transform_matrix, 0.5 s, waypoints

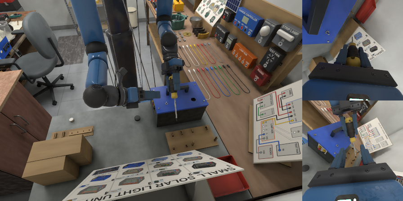R 489 -165 282, 19 89 -41, 68 18 71, 46. L 487 -51 255, 71 -41 -58, 68 19 71, 33. Base. Camera 811 -401 726, -53 37 -76, 58 81 -1
right matrix: -0.708 0.681 0.187 0.489 0.410 0.180 0.894 -0.165 0.575 0.710 -0.407 0.282; gripper: 0.046
left matrix: 0.182 0.681 0.709 0.487 0.894 0.185 -0.407 -0.051 -0.409 0.708 -0.575 0.255; gripper: 0.033
base: 0.000 0.000 0.000

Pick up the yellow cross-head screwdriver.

right matrix: -0.708 0.681 0.187 0.489 0.410 0.180 0.894 -0.165 0.576 0.709 -0.407 0.297
left matrix: 0.177 0.680 0.712 0.487 0.895 0.189 -0.403 -0.050 -0.409 0.709 -0.575 0.263; gripper: 0.023
base: -0.001 0.000 -0.001
